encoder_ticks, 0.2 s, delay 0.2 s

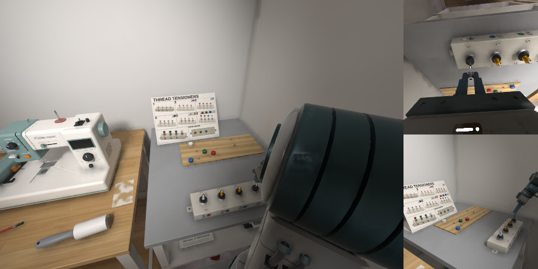R joints 56 -6 10 139 35 33 -72, 352 -202 121, 43 -1 -90, 2 100 0, 13. Torso joints 444. Base. Camera 9 128 633, 79 -20 -57, -25 -97 0
2688,1983,2163,3628,2452,2428,1223,13,444,0,0,2048

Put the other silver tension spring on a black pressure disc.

2679,2008,2157,3646,2485,2390,1184,0,444,0,0,2048
